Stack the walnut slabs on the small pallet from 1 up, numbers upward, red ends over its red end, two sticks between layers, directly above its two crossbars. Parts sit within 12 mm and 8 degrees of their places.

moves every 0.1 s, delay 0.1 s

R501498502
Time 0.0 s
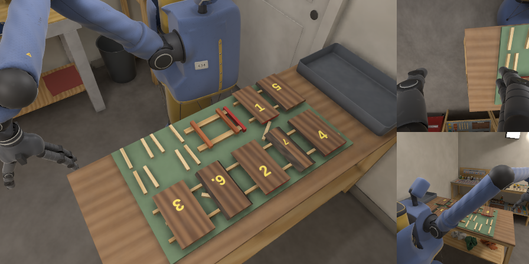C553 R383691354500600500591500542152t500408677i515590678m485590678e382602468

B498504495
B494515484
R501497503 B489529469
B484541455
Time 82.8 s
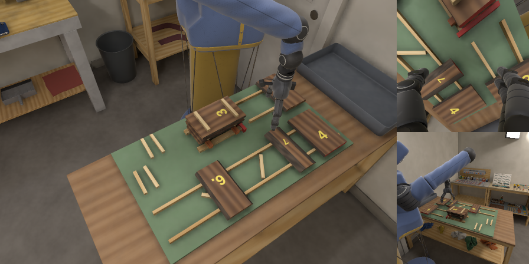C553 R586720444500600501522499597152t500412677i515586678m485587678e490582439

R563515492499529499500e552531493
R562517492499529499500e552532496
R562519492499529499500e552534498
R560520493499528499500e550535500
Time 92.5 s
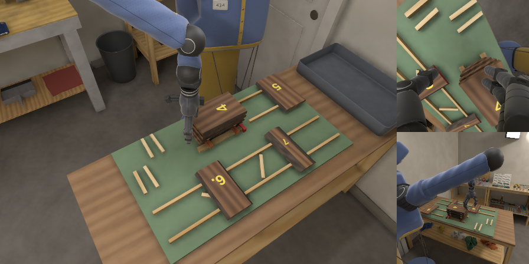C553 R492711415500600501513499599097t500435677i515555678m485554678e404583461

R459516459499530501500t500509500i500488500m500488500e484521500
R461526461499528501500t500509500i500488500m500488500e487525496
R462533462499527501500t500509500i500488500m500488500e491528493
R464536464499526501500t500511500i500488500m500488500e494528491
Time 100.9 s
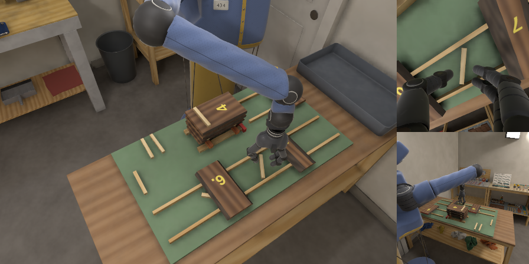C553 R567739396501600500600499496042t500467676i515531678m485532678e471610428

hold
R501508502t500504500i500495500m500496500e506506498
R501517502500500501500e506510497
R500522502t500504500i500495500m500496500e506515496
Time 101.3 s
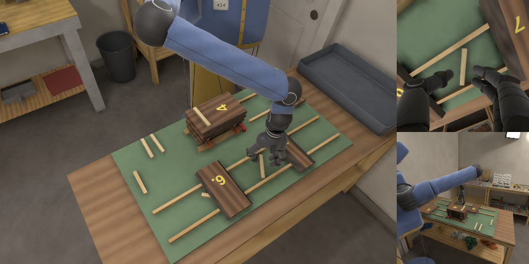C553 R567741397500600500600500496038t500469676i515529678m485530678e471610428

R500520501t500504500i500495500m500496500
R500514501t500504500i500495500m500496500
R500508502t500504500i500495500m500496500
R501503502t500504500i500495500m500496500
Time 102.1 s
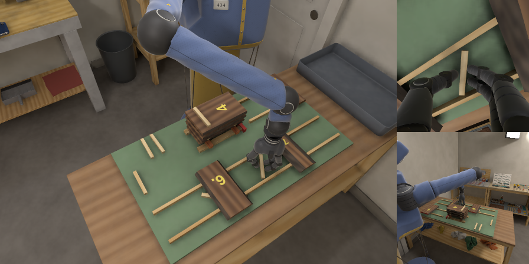C553 R567749397500600500600500496017t500480676i515518678m485520678e473616426

Rt500504500i500496500m500496500
Rt500504500i500496500m500496500
R500499500t500499500i500501500m500496500
R500497500t500504499i500497499m500497499
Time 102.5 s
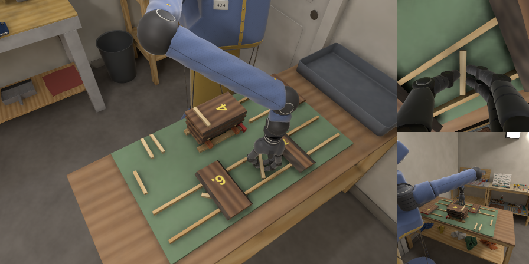C553 R567749397500600500600500496012t500482677i515516678m485517678e473616426

R500495501t500514494i500489496m500490496
R501491501t500523489i500482492m500485493
R501488502t500524488i500481491m500483492
R498481507500498500500i500480491m500482492
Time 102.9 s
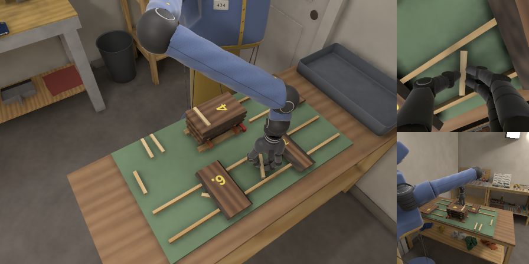C553 R567747397500600500600500496008t500484675i515514677m485515677e472614427

R494473513500496500500i500481492e490482505
R489464522500494500500e483474508
R485458530500491500500e478469511
R481454536501489501500
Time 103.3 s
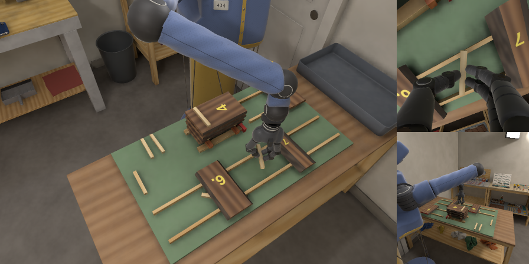C553 R564735403500600499600500503008t500484675i515514677m485515677e468607429

R479453540501488501500
R478456543501487500500
R476462545501486501500e469473517
R474472549501485501500e470476517
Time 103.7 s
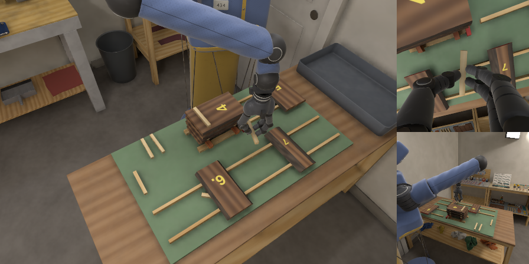C553 R554717420501600499598500521008t500484675i515514677m485515677e454593435

R473481553501484501500e470483515
R472490554502484501500e470492512
R472496552502484501500e472495511
R477502543502487501500e478500507
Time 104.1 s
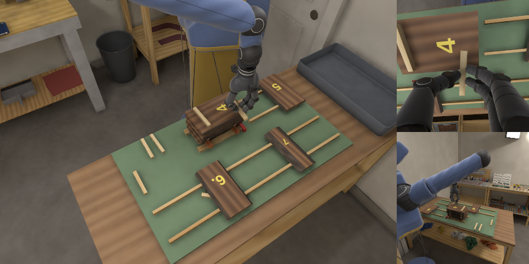C553 R540710444500600499589500546008t500484675i515514677m485515677e439584443

R484506532501490501500e485503503
R492509518501494501500e493507499
R497509509e496508497
R500506503e497506497
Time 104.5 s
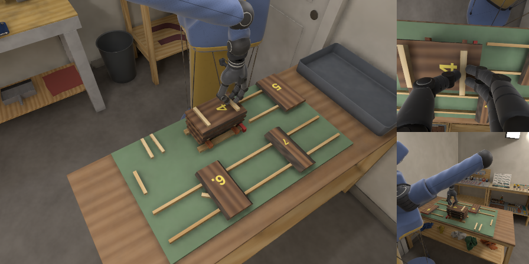C553 R535713453500600500584501554008t500484675i515514677m485515677e436585444

R501503502
hold
hold
hold
hold
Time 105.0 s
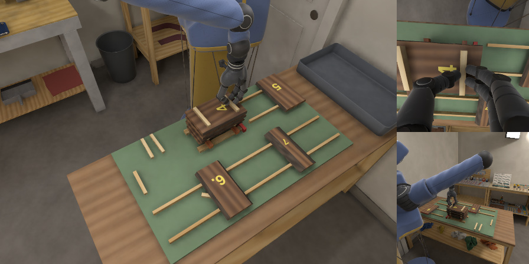C553 R535714453499600500584500554008t500484675i515514677m485515677e436586443

hold
hold
R502499500
hold
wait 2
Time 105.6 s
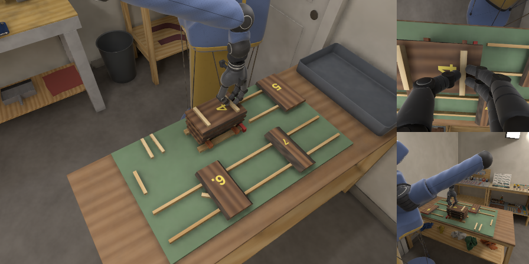C553 R535714452499600500584500554008t500484675i515514677m485515677e437586443

R500501502500501499500t500512495i500490496m500491496
R500503502500502499500t500501500i500499500m500499500
R500503502t500499500i500501500m500501500
Rt500498500i500502500m500502500
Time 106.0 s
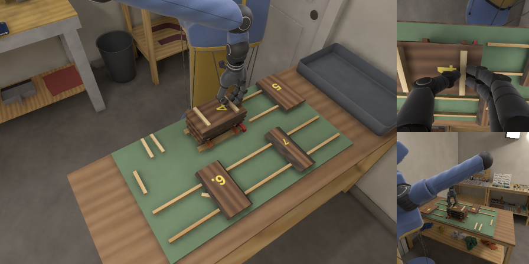C553 R535715453500600500585500552010t500483676i515516678m485516678e435587443

R502497502t500497500i500504500m500503500
R501494502t500492500i500509500m500508500
R501490501t500483500i500517500m500516500
R502487502t500477500i500523500m500523500
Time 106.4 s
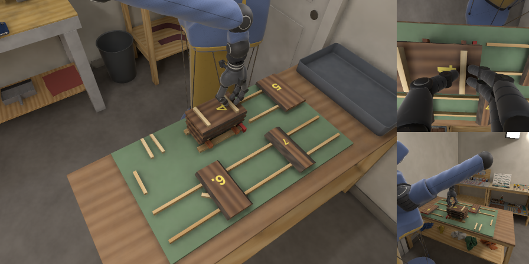C553 R535714453500600500585500552023t500477676i515522678m485522678e435586443

R509484507t500474500i500526500m500526500
R519482514t500473500i500527500m500527500e514488501
R534486523t500473500i500527500m500528500e532487496
R546493531t500472500i500526500m500526500e547491491
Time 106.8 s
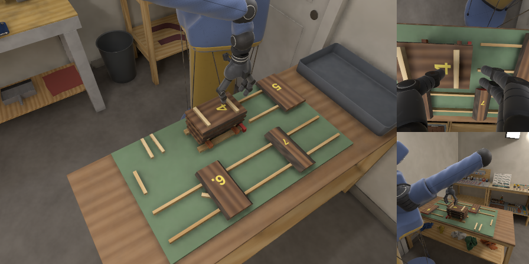C553 R543707458501600500585500552096t500440677i515558678m485558678e443580444

R552501535500499500500t500474500i500522500m500525500e557497488
R553507536500499499500t500486501i500517500e560502488
R552515536t500492500i500511500m500510500e562509488
R549522534t500496500e563516489
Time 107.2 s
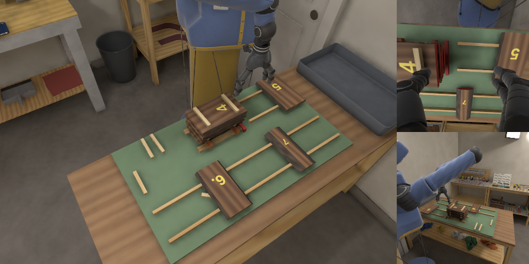C553 R562709471500600500585500553143t500416677i515581679m485582678e464579440

R548527533t500497499e563521490
R548529533501499499500t500500499e563523492
R548530533t500501500e564526496
R548530533e563527499
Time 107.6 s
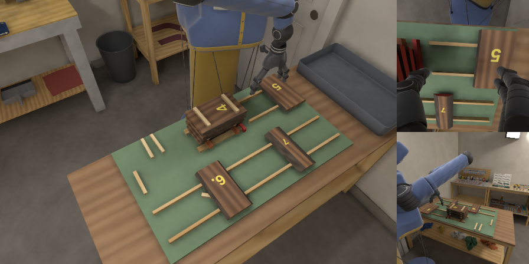C553 R582721486500600501584499554148t500414676i515585679m485585679e494586437

R546530531e559527502
R541528528500499498500e551526504
R529523520
R518517512
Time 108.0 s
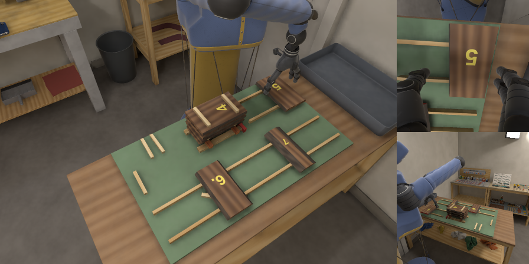C553 R602735499501600501584499554148t500414677i515585679m485585679e524598440

R507510505
R502505502
hold
hold
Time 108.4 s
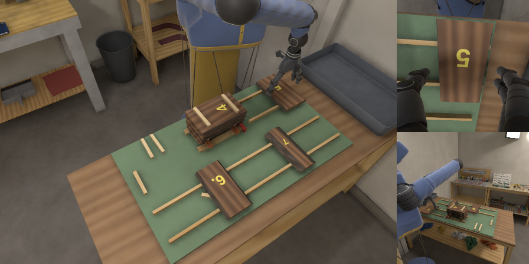C553 R604738500502600501584498554148t500414677i515585679m485585679e527601440

hold
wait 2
R499499500
hold
hold
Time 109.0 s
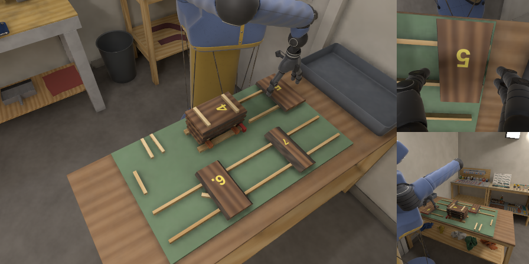C553 R603738500502600501584498554148t500414677i515585679m485585679e527601439

hold
R500508502
R500517502499500501500
R500521502
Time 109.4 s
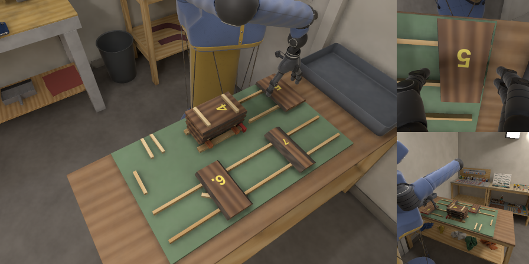C553 R603739500502600501584498554148t500414677i515585679m485585679e527602439

R500520502
R499515502
R500508501e501505499
R500503501
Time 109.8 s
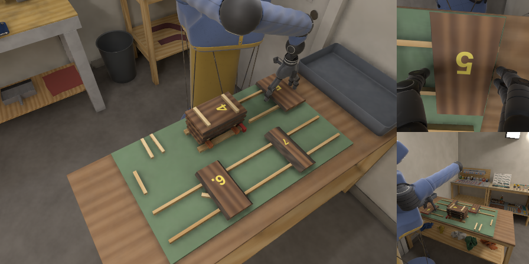C553 R603748500501600501584499554148t500414677i515585679m485585679e531609439

hold
hold
hold
Rt500508500i500493500m500493500
Rt500512500i500489500m500489500
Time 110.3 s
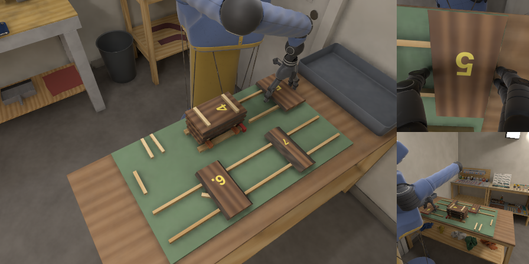C553 R603748500501600500584499554147t500415677i515584679m485585679e531609439

Ri500490499m500490499
Rt500506499i500490499m500490499
Rt500499501i500499500m500499500
Rt500510503i500492502m500492502
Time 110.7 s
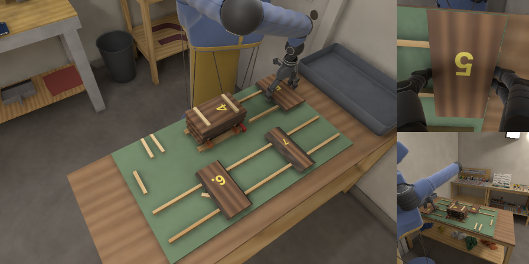C553 R603749500501600500584499554129t500422676i515574678m485573678e531609439

Rt500523504i500485503m500485503
Rt500526503i500482503m500482503
R501498501t500528501i500477501m500478501
R501496501t500529501m500477501
R501493501
